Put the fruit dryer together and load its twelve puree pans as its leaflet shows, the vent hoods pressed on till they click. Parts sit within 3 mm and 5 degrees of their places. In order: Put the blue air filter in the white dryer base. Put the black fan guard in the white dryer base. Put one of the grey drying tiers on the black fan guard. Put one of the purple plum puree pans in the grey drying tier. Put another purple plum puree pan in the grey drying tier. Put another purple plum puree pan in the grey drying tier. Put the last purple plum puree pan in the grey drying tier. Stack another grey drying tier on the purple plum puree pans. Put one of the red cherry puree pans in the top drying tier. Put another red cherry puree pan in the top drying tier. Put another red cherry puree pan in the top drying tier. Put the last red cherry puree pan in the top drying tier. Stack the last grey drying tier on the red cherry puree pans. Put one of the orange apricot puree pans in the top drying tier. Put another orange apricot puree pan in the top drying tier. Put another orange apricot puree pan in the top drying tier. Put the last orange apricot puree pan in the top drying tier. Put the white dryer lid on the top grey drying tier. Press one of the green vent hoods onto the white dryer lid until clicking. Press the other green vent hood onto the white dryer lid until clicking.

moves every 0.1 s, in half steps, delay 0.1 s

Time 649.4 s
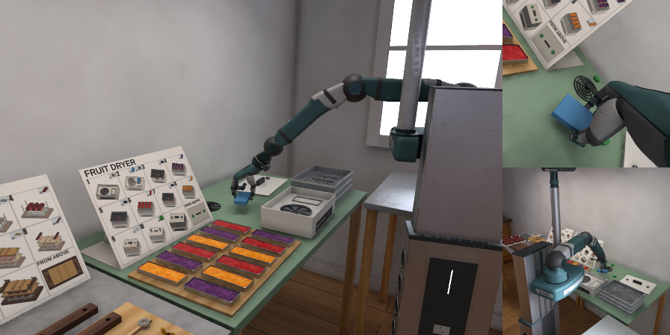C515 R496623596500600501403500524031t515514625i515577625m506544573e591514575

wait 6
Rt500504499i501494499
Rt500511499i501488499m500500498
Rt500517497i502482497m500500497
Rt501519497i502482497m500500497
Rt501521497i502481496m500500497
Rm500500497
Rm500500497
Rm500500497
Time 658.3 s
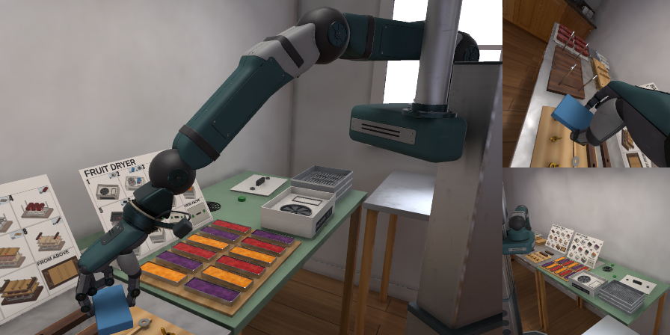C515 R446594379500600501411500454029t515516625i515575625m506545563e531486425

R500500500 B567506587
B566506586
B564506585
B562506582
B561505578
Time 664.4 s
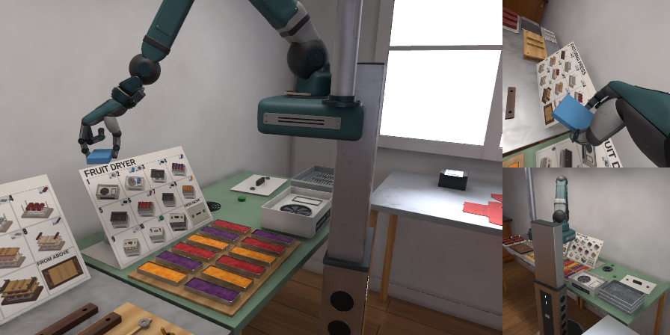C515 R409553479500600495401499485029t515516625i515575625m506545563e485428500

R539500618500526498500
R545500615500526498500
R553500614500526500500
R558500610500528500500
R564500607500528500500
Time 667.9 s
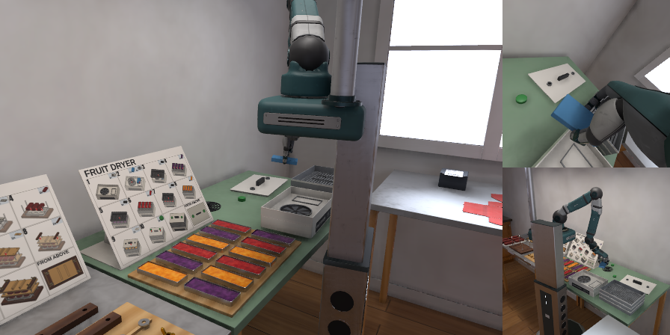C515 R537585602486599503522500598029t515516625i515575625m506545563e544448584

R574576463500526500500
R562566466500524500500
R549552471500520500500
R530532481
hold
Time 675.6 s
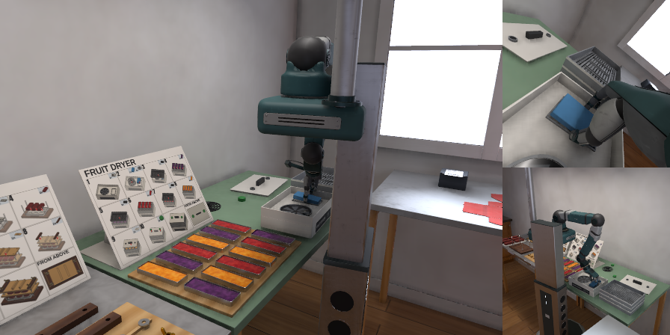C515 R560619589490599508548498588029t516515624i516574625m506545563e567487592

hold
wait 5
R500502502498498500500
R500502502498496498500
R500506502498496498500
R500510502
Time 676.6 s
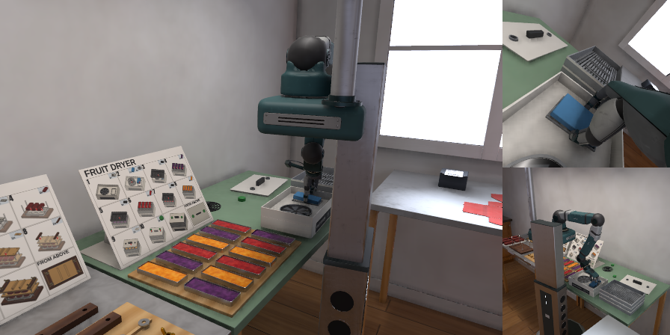C515 R560620589490599507547498588030t516514624i516574625m506545563e567487592

R500512502498498500500
R500512502
R500512502
hold
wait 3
Rt499511499i500491499
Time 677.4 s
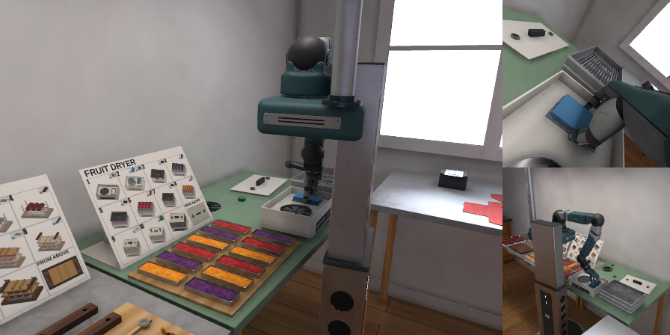C515 R561620589491599507546498589030t517514624i516573625m506545563e567488592

Rt501500500i500499500
Rt500498500i500502500
R500512500t500497500i500505500
Rt499496500i500510501m500499503
Rt498497500i499512501m500499506
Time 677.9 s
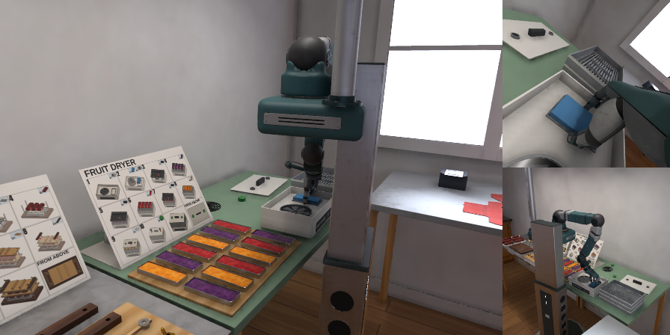C515 R561621590491599506546499589035t517510624i516576624m506545563e567488592

Rt498497500m500500506
Rt498497500i500502500m500500506
R500502498t497497500i500499500m500500506
R500492498
R500474498
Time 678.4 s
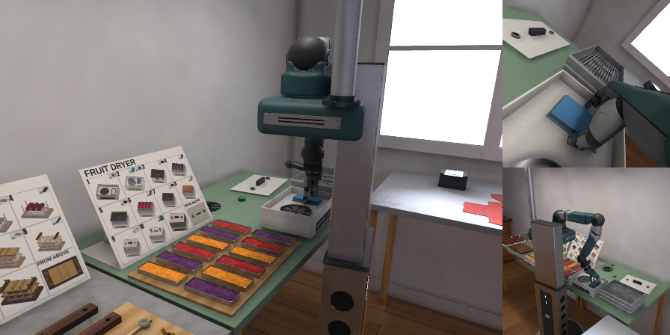C515 R560621590490599505546500589042t515507624i515584625m506544573e567487592

R500452498t500502500
R500440500t501503500
R500440500
R500452500
R500466500
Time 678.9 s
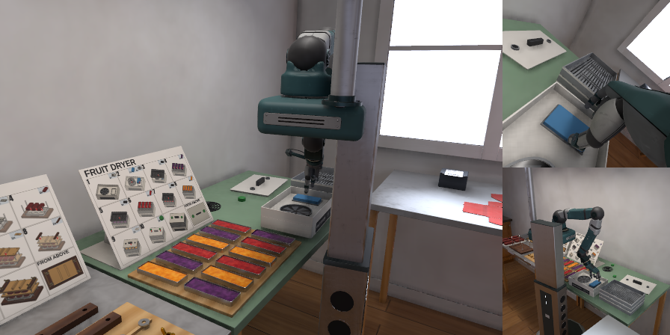C515 R561608590491599506546499589040t515509624i515584625m506544574e566476591

R500480500
hold
hold
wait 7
Ri500501500m500500501
Rt500495501i502507501m499501512
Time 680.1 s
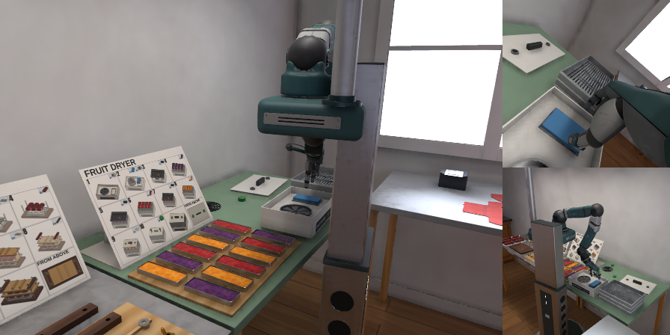C515 R561605590491599506546499589040t515509624i515584625m506544574e566471590

Rt500488501i505515501m498513534
Rt500482499i506516500m499543547
Rt500484498i506513498m501557537
Ri504507498m502548516
Rm502526502
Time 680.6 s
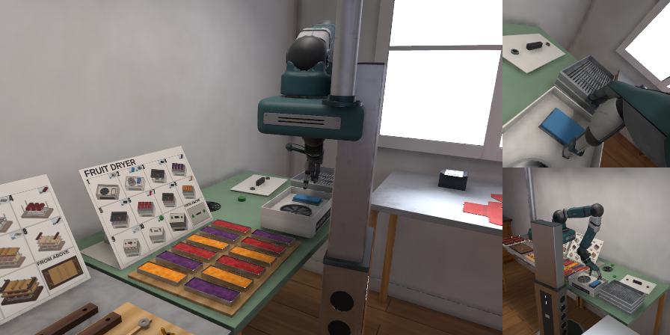C515 R560605590491599506546499589084t515492624i521602626m505580623e566471590

hold
hold
B497500504
B489500515
B478499531
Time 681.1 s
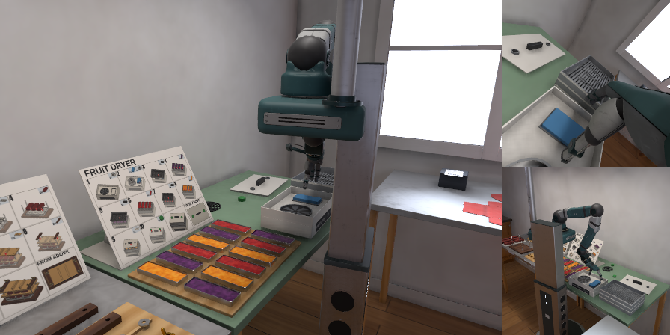C515 R560605589491599506545499589096t515488623i523604625m507606626e566471589

R502498498 B467499547
B457498559
R500500500 B450497568
B446496575
B446496575
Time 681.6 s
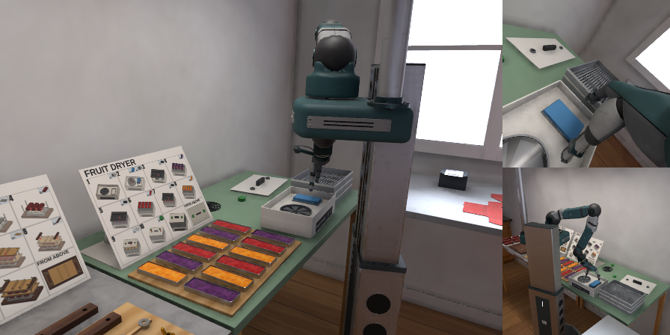C515 R563605584489599504527499596096t515488623i523604625m507606626e568471585

B448497571
B453497564
B460498555
B470499541
B482499523
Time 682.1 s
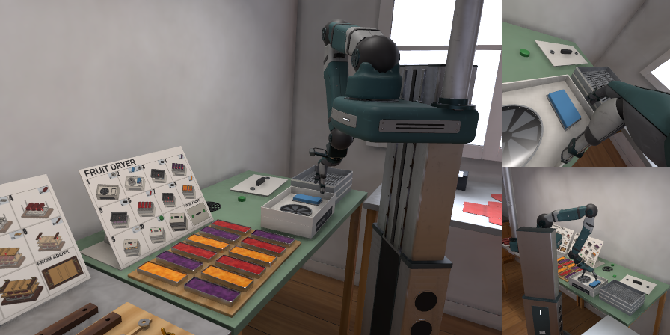C515 R569605578489599501504499600096t515488623i523604625m507606626e573471581

R498500500
hold
hold
hold
hold
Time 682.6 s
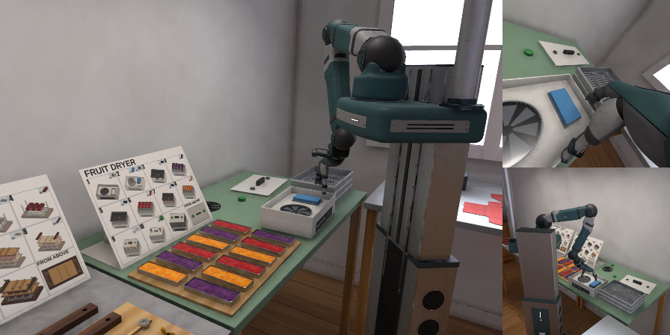C515 R569605577489599501502499600096t515488623i523604625m507606626e574471580

R491500509500496500500t500509502i500491501m500491500
R478500518500494500500t500511502i500488501m500488500
R465500533500488498500t500515501m500489500
R452498544500484498500t500511500m500489500
R433498554500478498500t500509500i501495499m500488500
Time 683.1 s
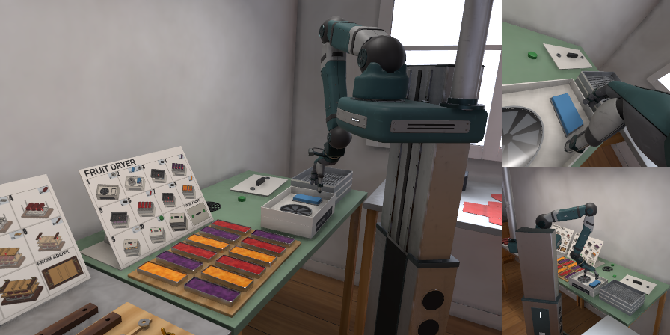C515 R565605582490599501496499600076t515502625i523591626m507594626e571469579

R416500558500474496500t500509499i501492499m500488499
R406500559500474496500t500508500i500491500m500495500
R400500557500474498500t500503500i500497500m500496500
R397500550500474498500t500499500m500500501
R393500544502474498500t500503500i500498500m500497500
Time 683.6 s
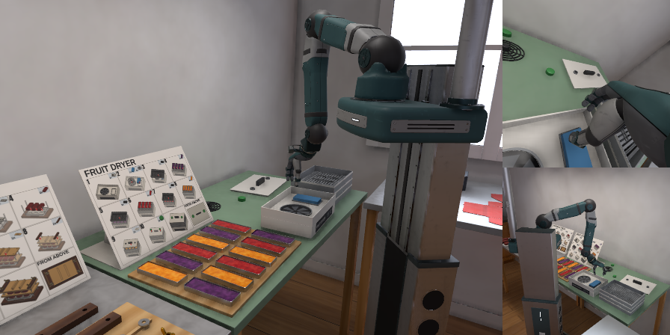C515 R543605596493600499474499597055t515512625i524583626m507581625e558465574

R390500538502476498500t500502500i500496500m500499500
R389500532500476498500t500505499i500497499m500496499
R389500528500476498500t500501500i500498500m500499500
R387500521502476498500
R386502515502476498500m500501500
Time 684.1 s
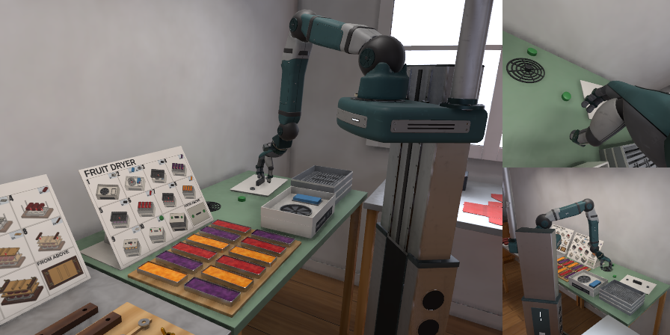C515 R515605605496600498454500589049t515515624i524580625m507579625e544466568

R385502509502478498500
R385506505502478498500
R387512501502480498500
R390526496502480498500
R392538492502480498500
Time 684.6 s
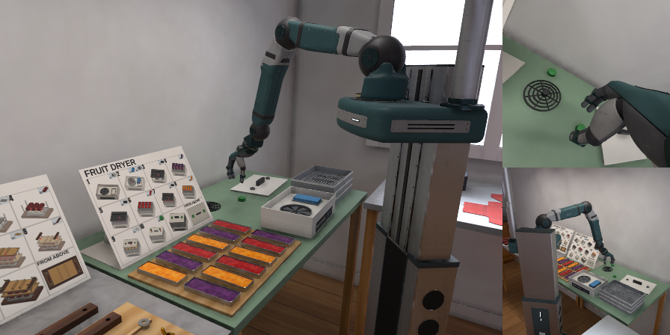C515 R490607607498600499439500579050t515514625i524579626m507579625e532472562

R403544489502482500500
R413542488502486500500
R429538485502488500500
R443532487502490500500
R459522490502492500500
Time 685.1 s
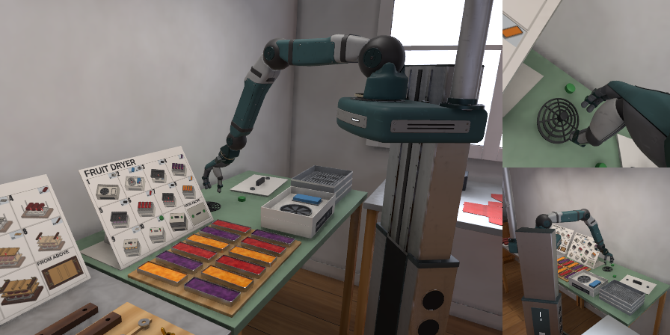C515 R465618604500600500427500568050t515514625i524579626m507580625e523489557

R473514493
R486506495
R494502497
R500500500500500500500
hold
hold
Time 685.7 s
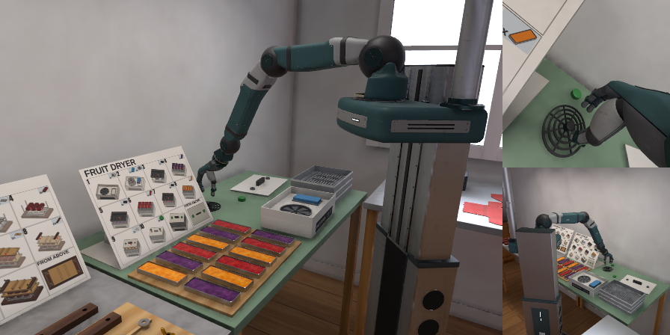C515 R460620603500600500425500566050t515514625i524579626m507580625e521494554

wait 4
R498512500
R498524502
R498538500
R500542502
R500540500
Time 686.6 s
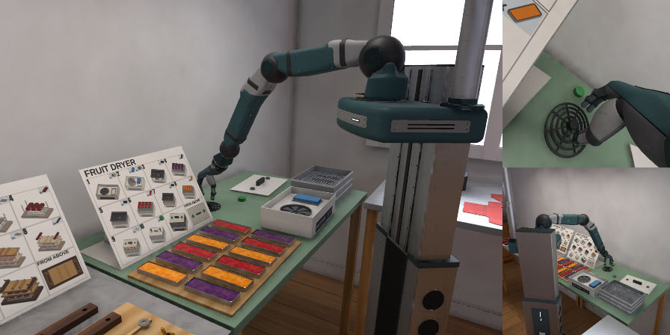C515 R460625603500600500425500566050t515514625i524579626m507580625e521499554

R500532500
R500524500
R500516500
R500508500
hold
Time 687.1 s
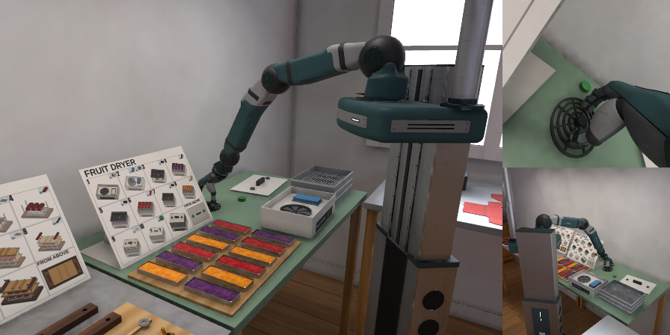C515 R460632603500600500425500566050t515514625i524579626m507580625e522508553

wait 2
Rt500505500i500495500m500495500
hold
Rt500505500i500494500m500495500
Rt500505500i500494500m500495500
Rt500505500i500494500m500495500
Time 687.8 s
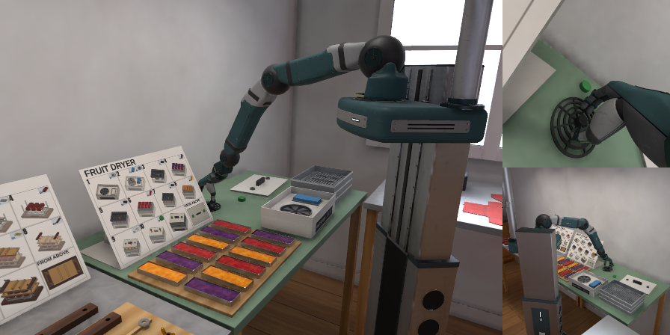C515 R460633603500600500425500566041t515518625i524575626m507575625e522508553

Rt500504500i500493500m500495500
Rt500505499i500493499m500495500
Rt500505499i500493499m500495500
Rt500505500i500494500m500495500
Ri500496500m500495500
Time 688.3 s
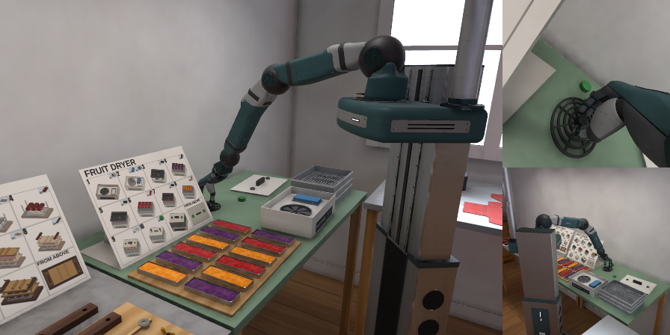C515 R460633603500600500425500566025t515525624i524564625m507567625e522508553

Rt500503500i500495500m500495500
Rt500504500i500495500m500495500
Rt500505500i500495500m500495500
Rt500499500i500499500m500495500
Rt500503499i499498499m500499499
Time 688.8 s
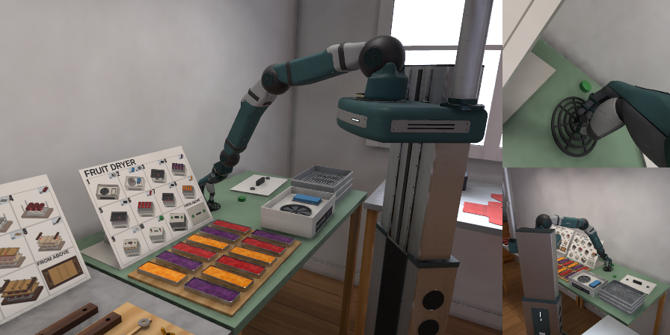C515 R460633603500600500425500566014t515530625i524558626m507560625e522508553

Rt501511497i499495498m500496498
Rt501516496i499494498
Rt501514496i499494498m499495498
Ri498493498m499494497
hold
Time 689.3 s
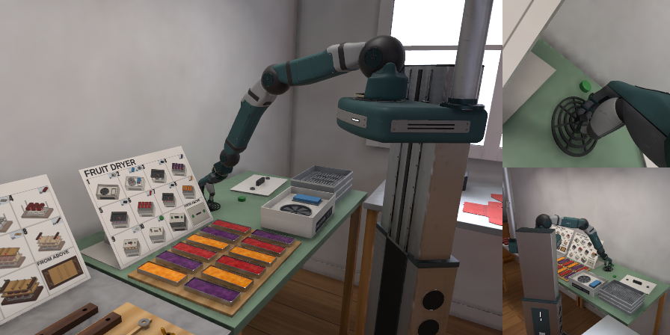C515 R460633603500600500425500566011t515531624i524557625m507559625e522508553

hold
R500488500
R502474498
R507450495
R517434488
